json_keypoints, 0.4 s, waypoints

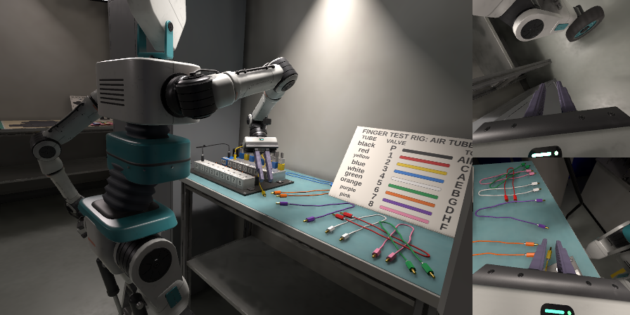R 398 -203 920, -36 -57 -74, -84 54 0, 23. L 63 372 513, 49 -19 -85, -77 36 -52, 30. Base. Camera -382 -810 1207, 70 68 -21, 71 -71 5
{"right": {"points": [440.5, -135.4, 1009.7, 415.7, -214.8, 920.6, 379.6, -191.7, 920.4]}, "left": {"points": [5.1, 395.3, 615.0, 44.3, 381.2, 499.8, 82.6, 363.1, 525.7]}, "base": [0.0, 0.0, 0.000]}

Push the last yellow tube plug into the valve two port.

{"right": {"points": [459.3, -128.4, 954.6, 425.2, -204.3, 865.5, 392.0, -177.1, 865.4]}, "left": {"points": [5.1, 395.3, 615.1, 44.3, 381.2, 499.9, 82.6, 363.2, 525.8]}, "base": [-0.1, 0.0, 0.000]}
